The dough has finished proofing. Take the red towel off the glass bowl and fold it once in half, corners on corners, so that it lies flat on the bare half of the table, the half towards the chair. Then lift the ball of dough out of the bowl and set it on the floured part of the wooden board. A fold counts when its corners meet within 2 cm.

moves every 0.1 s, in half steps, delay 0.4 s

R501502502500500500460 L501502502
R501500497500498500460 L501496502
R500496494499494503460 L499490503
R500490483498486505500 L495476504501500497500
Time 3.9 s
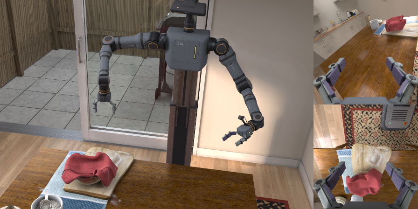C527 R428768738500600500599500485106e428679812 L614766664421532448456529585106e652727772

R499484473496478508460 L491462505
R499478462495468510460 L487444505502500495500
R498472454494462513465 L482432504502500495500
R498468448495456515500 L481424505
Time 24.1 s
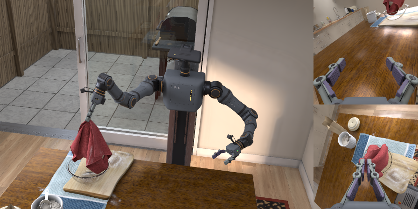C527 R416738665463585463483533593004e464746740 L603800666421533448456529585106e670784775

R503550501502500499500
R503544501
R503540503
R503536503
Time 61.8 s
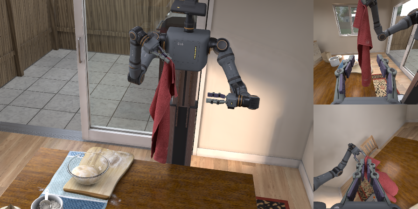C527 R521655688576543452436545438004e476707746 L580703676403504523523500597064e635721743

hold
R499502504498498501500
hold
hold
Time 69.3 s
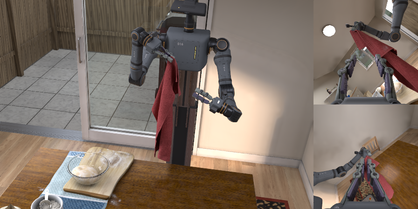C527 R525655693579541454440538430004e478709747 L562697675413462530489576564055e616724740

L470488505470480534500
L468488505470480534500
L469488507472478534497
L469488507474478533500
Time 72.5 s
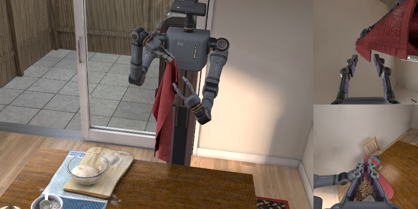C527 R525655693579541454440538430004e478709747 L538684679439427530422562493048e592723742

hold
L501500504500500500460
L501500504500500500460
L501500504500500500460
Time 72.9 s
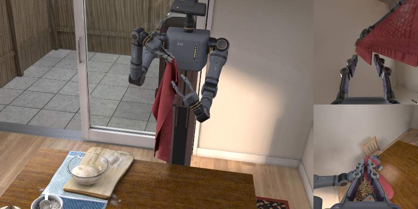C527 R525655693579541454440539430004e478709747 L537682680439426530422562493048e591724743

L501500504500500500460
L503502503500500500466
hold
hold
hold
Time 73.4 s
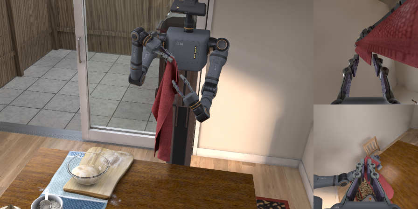C527 R525655693579541454440539430004e478709747 L537681680439426530422562493034e591724743

hold
hold
hold
hold
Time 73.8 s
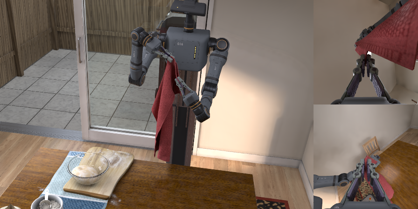C527 R525655693579541454440538430004e478709747 L537682680439427530422562494003e591724743

L503498501496498499500
L504494501490494497500
L508488497483490495500
L511482496476486492500
L515474495469480490500
L519470493464476488500
L519468493461474487500
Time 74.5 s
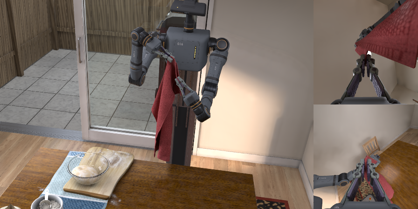C527 R525655693579541454440538430004e478709747 L537681680438428531422562490003e591724742

L521466492460474485500
L519466495460474485500
L519466495458474485500
L520466497458474485500
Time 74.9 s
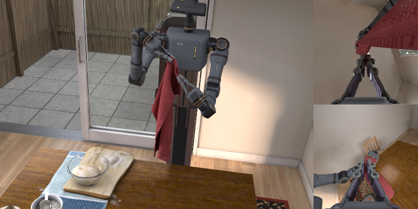C527 R525655693579541454440539430004e478709747 L539677678431437536428563471003e594722739

L523466498458474485500
L522466501458474485500
L520466501458474485500
L518466504458474485500
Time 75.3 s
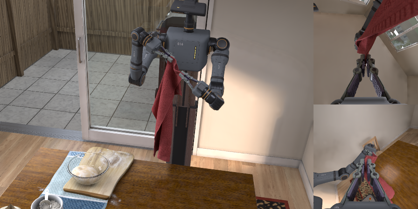C527 R525655693579541454440538430004e478709747 L542671677420452537440560448003e599719735

L518468504458474485500
L517470506459474487500
L517470506459476487500
L514470508458476485500
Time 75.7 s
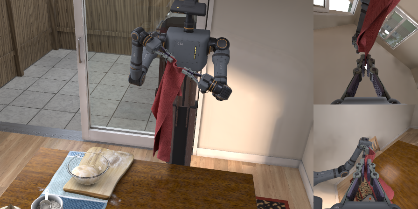C527 R525655693579541454440538430004e478709747 L545666676412468534454550427003e604717732

L514472510458474485500
L510474511458474485500
L510476511461474487500
L509478512464478488500
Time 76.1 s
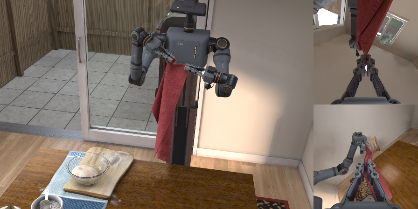C527 R525655693579541454440538430004e478709747 L548660677405483527469534411003e609715731

L508480510466480489500
L505484509473484491500
R499502503500500500540 L505490507481488494500
R499502503500500500540
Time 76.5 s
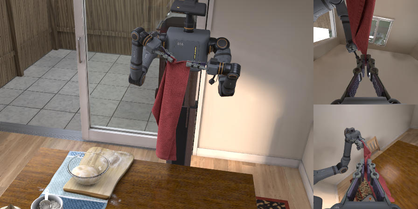C527 R525655693579541454440538430004e478709747 L550656678401496515484514402003e614714730

R499502504500500500540
R501502504500500500540
R501502504500500500539 L501500502499500498500
hold
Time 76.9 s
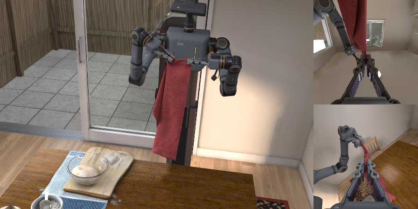C527 R525655693579541454440539430007e478709747 L550653679400502506494501400003e616713730

hold
hold
R498500505
R492496507
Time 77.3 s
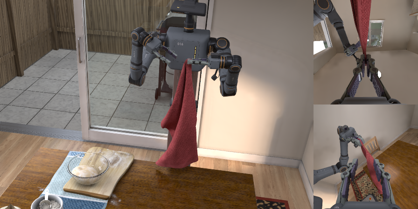C527 R525655693579541454440539430052e478709747 L551653679400503506494500400003e616713730

R483492512
R470486522
R457482528504502499500
R450480531509504495500 L499500504500498500500
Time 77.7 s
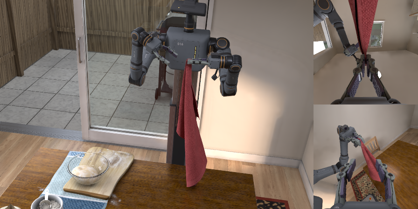C527 R525655693579541454440539430058e478709747 L551653679400504506494500400003e616713729

R446482528516506490500 L499498503
R453490522524506485500 L501498502500496500500
R462498514531508480500 L504496499499496498500
R471504508536510476500 L506496498499494498500
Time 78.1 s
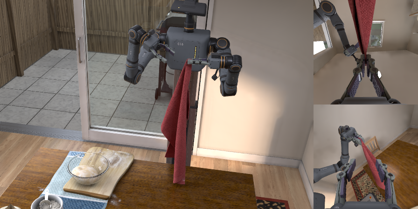C527 R519652696579541454439540432058e467706750 L551653679400504506494500400003e616713729

R474508505540512475500 L506496498
R476510504542512474500 L506496498499496498500
R474510505542512474500 L504496499499496498500
R474510503542512474500 L504496499499494498500
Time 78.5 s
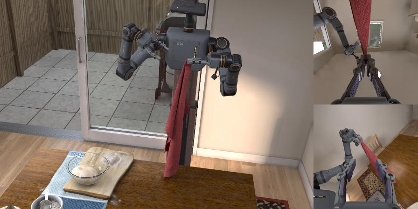C527 R512651698581540457441554440058e458703755 L550653678400504504496500400003e616713729

R475510503540512475500 L504496499
R476508498540512475500 L504496499499494498500
R480508497540512477500 L506496498
R481510494542512474500 L506496498499494498500
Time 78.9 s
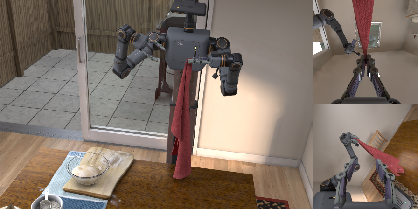C527 R508652699583538460447574459058e453703760 L551652677400506502498500400003e617712729

R483510494542512474500 L506496498
R482510492542512474500 L504496499499494498500
R482510492540512475500 L504496499
R482510492540512475500 L504496499499494498500
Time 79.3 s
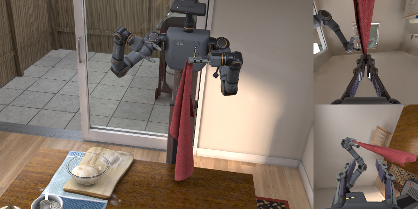C527 R504653698586535463456588481058e449702764 L551651677400507499501500400003e617712728

R482510492540512475500 L506496498
R483510494540512477500 L506496498499494498500
R485512493540512477500
R486512492542512474500 L506496498501494497500
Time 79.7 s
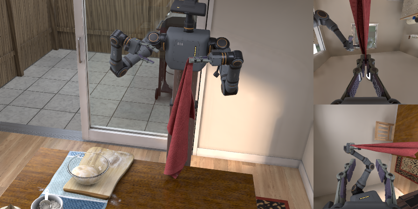C527 R501655696589530465471595508058e448703766 L552650676400508496504500400003e618711728

R488512491542512474500
R488512491542512474500 L506496498499496498500
R488512491540512475500 L504496499499496498500
R488514491540512475500 L506496498499494498500
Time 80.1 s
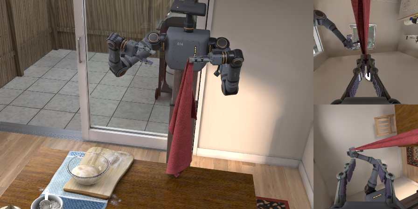C527 R498656694590526465484594529058e447703768 L552650675401509494506499400003e618710728

R489514493540512475500 L506496498
R491512493540512477500 L506496498499494498500
R492512495542512476500 L504496499
R494510496542512474500 L504496499499494498500
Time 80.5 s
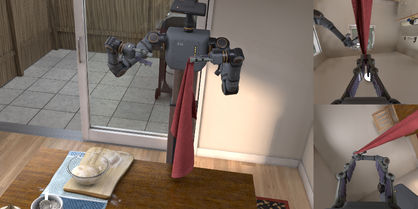C527 R496658692591521465500586551058e447704770 L553649674401510491509500400003e618710727

R497510497542512474500 L504496499
R497510499540512475500 L506496498499494498500
R497510499540512475500
R497510499540512475500 L506496500501494497500
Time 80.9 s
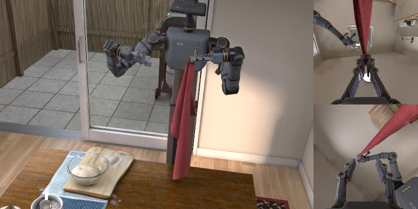C527 R494660690591517463515571569058e446706772 L553648673401511489511499401003e619709727

R497510499540512475500 L506496498
R497508499537512478500
R497508499533510479500 L504498499500496500500
R498506501526508484500 L504498501
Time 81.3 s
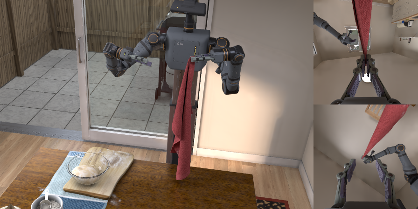C527 R493661689591512460529550582058e445706775 L554647673402512486514499401003e619708727

R501504502517504489500
R501502504511502494500 L503500503500498500500
hold
hold
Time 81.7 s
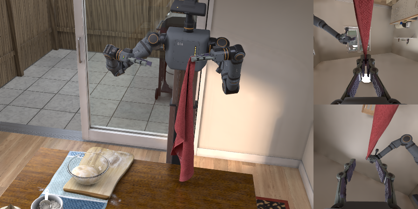C527 R493663688590509456540528587058e444707779 L554647672402513484516500401003e619708726

R501502504
hold
hold
hold
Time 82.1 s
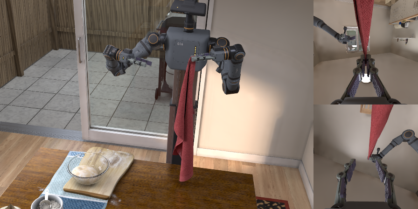C527 R492663688589509456542521589058e443707779 L554646672402513483517500401003e619708726

hold
R504502505
hold
hold
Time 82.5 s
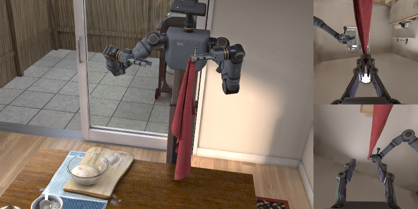C527 R492663688589509456542520589058e443707779 L554646672402513483517500401003e619708726

hold
hold
hold
hold
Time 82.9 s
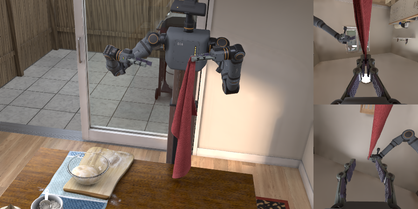C527 R493663688589509456542521589058e443707780 L554646672402513483517500401003e619708726

hold
hold
hold
hold
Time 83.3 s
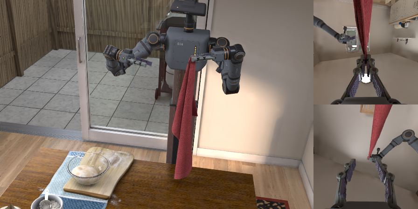C527 R493663688589509456542521589058e443707780 L554646672402513483517500401003e619708726

hold
hold
hold
hold
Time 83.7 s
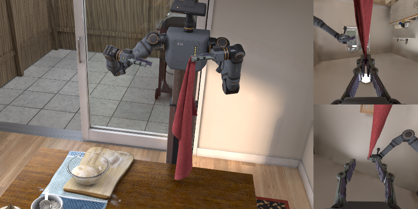C527 R493663688589509456542521589058e443707780 L554646672402513483517500401003e619708726

hold
hold
hold
hold
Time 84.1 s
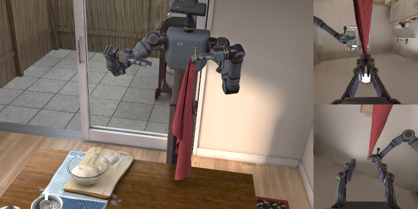C527 R493663688589509456542521589058e443707780 L554646672402513483517500401003e619708726

hold
hold
hold
hold
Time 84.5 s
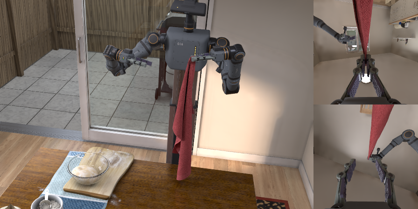C527 R493663688589509456542521589058e443707780 L554646672402513483517500401003e619708726

hold
L503500503
R501506504
R501510504e505510490 Le494494489
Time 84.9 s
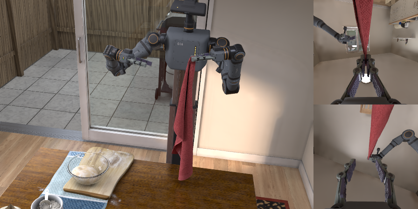C527 R493663688589509456542521589058e443707780 L554646672402513483517500401003e619708726

R501514504e505516490 Le493496486
R501518504e504520488 L501500502e490496484
R501522504e505522490 L501498502e489496483
R501526504e505526490 Le489498483
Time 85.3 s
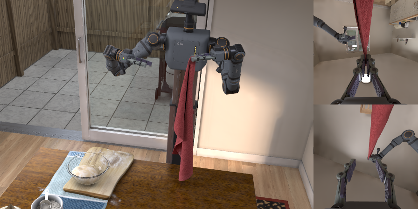C527 R493663688589509456542521589058e443707780 L554646672402513483517500401003e619708726

R502532506e505532490 Le491500480
R502536506e505536490 Le491500480
R502538506e505540490 Le490500478
R501542504e505542490 Le488500479
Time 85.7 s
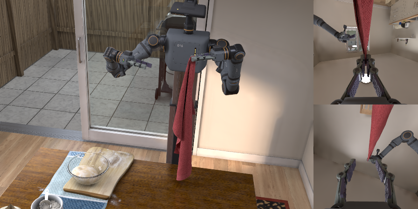C527 R493666688589509456542521588058e443710780 L554646672402514483517500401003e618708725

R501546504e505546490 L503500503e488500479
R501548504e505548490 Le488500479
R501552504e505552490 Le488500479
R501554504e505554490 Le486500480
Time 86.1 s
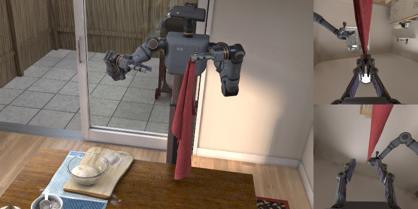C527 R493673688589509456542521588058e443717780 L554646672402514483517500401003e617710722

R501556504e505556490 Le486500480
R501558504e505556490 Le487500481
R501560504e504556492 Le488498483
R501562504e504556494 Le488498485
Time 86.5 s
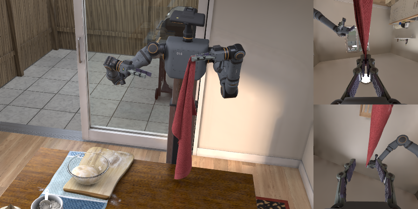C527 R493680688589509456542521588058e443723780 L554646672402514483517500401003e616711719

R503562503e504556494 Le488496485
R504558505e504554494 Le489496487
R502556506e504552492 Le488496490
R501554504e503552490 Le488494491
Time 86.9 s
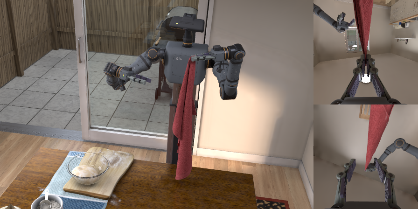C527 R492689688589509456542521588058e443732780 L554646672402514483517500401003e614713717

R501552504e505552490 Le488494491
R501552504e504552488 Le489494493
R501554504e505554490 Le490494495
R501554504e503554490 Le490492497
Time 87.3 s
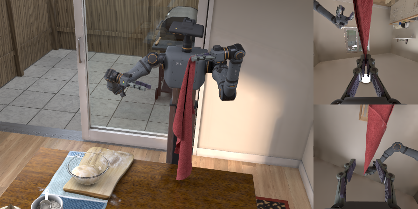C527 R493699688589509456542521588058e443741780 L554646672402514483517500401003e613713715

R501554504e505554490 Le491492499
R501554504e505554490 Le492490501
R501552504e505554490 Le491490503
R501552504e504554488 Le491490505
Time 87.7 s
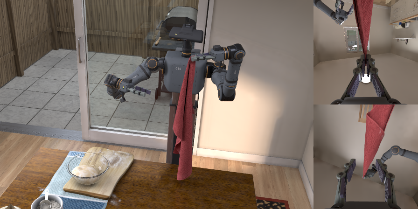C527 R493707688589509456542521588058e443749780 L554646672402514483517500401003e611714714

R501550504e504554488 Le492490507
R501546504e503552486 Le493488509
R501542504e503548486 Le493488511
R503540503e504544488 L503502503e496488512
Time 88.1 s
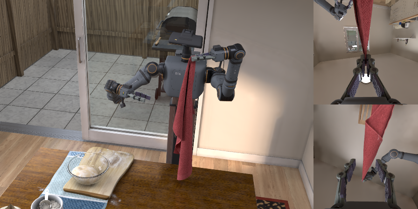C527 R493716688589509456542521588058e443758780 L554646672402514483517500401003e610714714

R503536503e505538490 Le496488512
R503532503e505532490 Le496488512
R501528504e503528490 Le497488510
R501524504e504524492 L502504506
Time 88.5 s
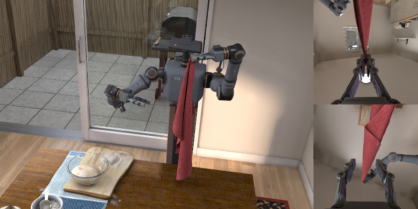C527 R492723688589509456542521588058e443766780 L554646672402514483517500401003e609713715

R501520504e504518492
R501516504e504514492
Re504510492
hold
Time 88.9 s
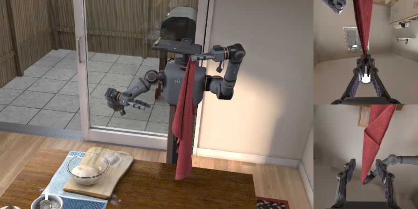C527 R493728688589509456542521588058e444772779 L554646672402514483517500401003e609713716

hold
L503502503
hold
hold
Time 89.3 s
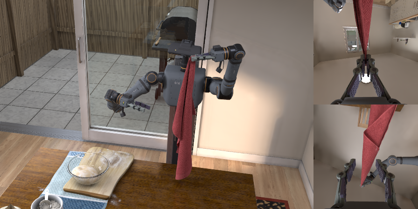C527 R493730688589509456542521588058e444775779 L554646672402513483517500401003e609713717

hold
hold
hold
hold
hold
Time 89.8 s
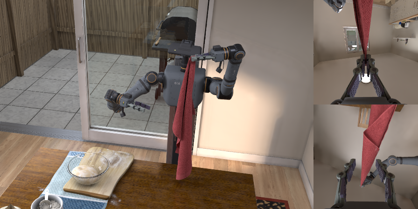C527 R493730688589509456542521588058e444775779 L554646672402513483517500401003e609713717

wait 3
R503502501501500497500 L502502499500498500500
R501502497504500494500 L501502496500494500500
R502500493509500488500 L500502489498490501500
R500498489512500485500 L500504483498486501500
R501496485515502477500 L499504475498480501500
R501496478520502473500 L498504467499476503500
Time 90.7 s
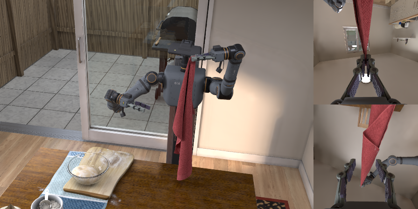C527 R493730688589509456542520589058e444775779 L554646672402513483517500402003e609713717

R501496474524500468500 L498504458497470503500
R500496470525500463496 L496506455497468503500
R501496468528498460500 L497506450497466503500
R503498467528498460500 L495506451497466503500
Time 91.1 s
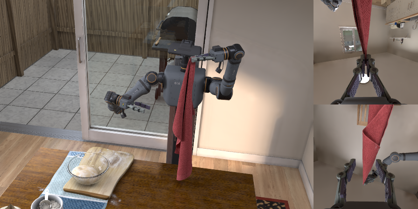C527 R493730686590504456543512589058e446776777 L554646668404513476524499403003e608714717

R504498469531498461500 L495504451497464503500
R505500468531496461500 L495504451497464503500
R505500468531496461500 L495504451497464503500
R507502468531494461500 L495504451497466503500
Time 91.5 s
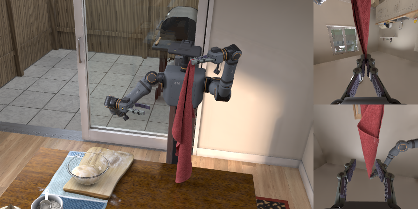C527 R492729681589493456543490590054e450780774 L553647661409512460540499408003e606716716

R507502468531494461500 L495504451497466503500
R509504467531492461497 L495504451497466503500
R512504468529490462497 L495504451497466503500
R512506468529490464500 L496504453497466503500
